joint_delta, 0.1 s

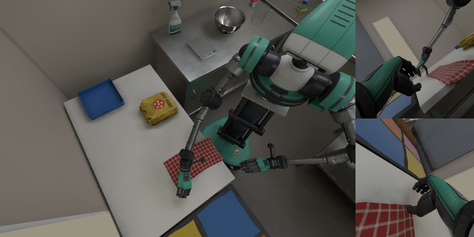R joints 54 14 -45 35 74 -26 -56, 712 -159 853, 38 -1 -93, 72 64 28, 48, tips 15 15 124, 21 78 125, 4 79 125, -13 79 122, -28 81 109. L joints 59 58 -111 105 -107 -43 164, 421 67 915, 52 -63 -57, -36 44 -82, 28, tips 15 -25 124, 21 -68 125, 4 -68 125, -12 -69 122, -28 -71 110. Torso joints 345. Base. Camera 812 -194 1916, -39 -19 -90, -53 85 5

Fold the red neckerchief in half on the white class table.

R491535474577431478624512t500494500i500506500m500506500r500506500l500506500 L491503510515530509473527t500514500i500485500m500485500r500488500l500486500 B500500500
